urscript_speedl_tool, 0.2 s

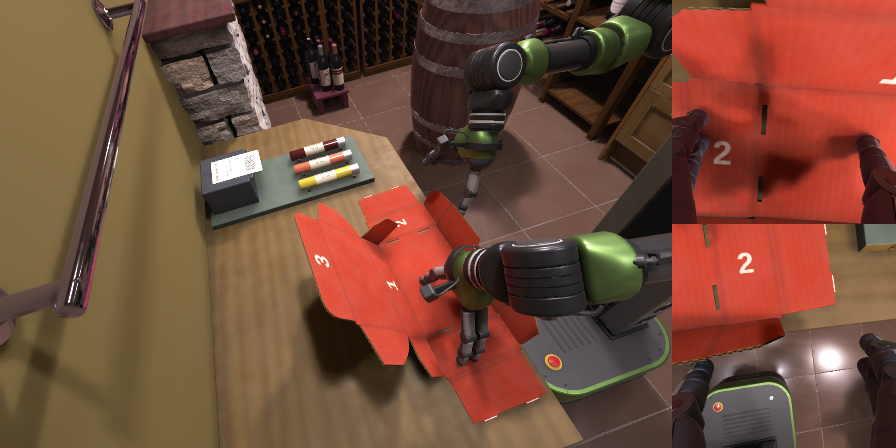R 171 540 504, -36 93 4, -25 -14 96, 126, tips 0 -73 146, 12 74 147, -12 74 147. L 121 572 230, -19 98 -8, -30 2 95, 126, tips 0 75 146, 12 -74 147, -12 -74 146. Base. Camera 1410, -10 78 61, 99 12 0

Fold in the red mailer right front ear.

speedl(in_tool([-0.017, 0.140, 0.031, -0.14, -0.14, -0.02]), a=5) # right
rq_move(0) # right
set_thumb([0.000, -0.005, -0.002]) # right
set_index([0.000, 0.000, 0.000]) # right
set_middle([0.000, 0.000, 0.000]) # right
speedl(in_tool([0.000, 0.000, 0.000, 0.00, 0.00, 0.00]), a=5) # left
rq_move(17) # left
set_thumb([0.000, 0.000, 0.000]) # left
set_index([0.000, 0.000, 0.000]) # left
set_middle([0.000, 0.000, 0.000]) # left
set_base([0.000, 0.000, 0.00])
